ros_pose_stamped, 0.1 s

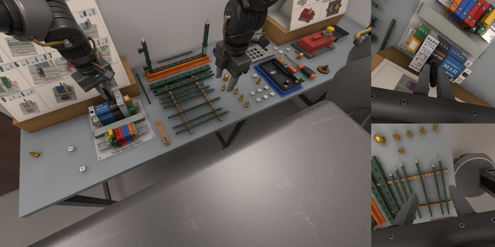R 401 -320 975, 0 1 -100, -100 -1 0, 59. L 584 64 915, 0 0 -100, -35 94 0, 14. Base. Camera 109 -29 1385, 43 -21 -88, -44 -90 0
right_pose: {position: {x: 0.4009, y: -0.3205, z: 0.9754}, orientation: {x: -0.712, y: 0.702, z: 0.003, w: 0.001}}
right_gripper: {position: 0.0594}
left_pose: {position: {x: 0.5844, y: 0.0644, z: 0.9147}, orientation: {x: 0.177, y: -0.984, z: 0.002, w: 0.002}}
left_gripper: {position: 0.0137}
base: {forward: 0.0000, left: 0.0000, turn_left: 0.000}

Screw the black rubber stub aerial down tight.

right_pose: {position: {x: 0.4009, y: -0.3204, z: 0.9755}, orientation: {x: -0.712, y: 0.702, z: 0.003, w: 0.001}}
left_pose: {position: {x: 0.5851, y: 0.0651, z: 0.9156}, orientation: {x: 0.177, y: -0.984, z: 0.002, w: 0.002}}
left_gripper: {position: 0.0287}
